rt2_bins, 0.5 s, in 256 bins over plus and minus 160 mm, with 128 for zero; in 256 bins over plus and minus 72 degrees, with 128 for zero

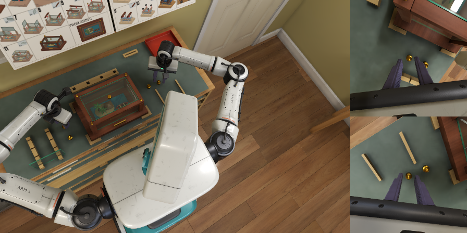R 497 -260 55, 0 0 -100, 51 86 0, 34. L 460 234 70, 2 0 -100, -80 -60 -2, 34. Base. Camera -20 146 1237, 24 -30 -92, -45 -87 17

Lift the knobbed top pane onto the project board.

0 128 128 176 128 128 31 188 128 120 214 133 125 58 192 128 128 128
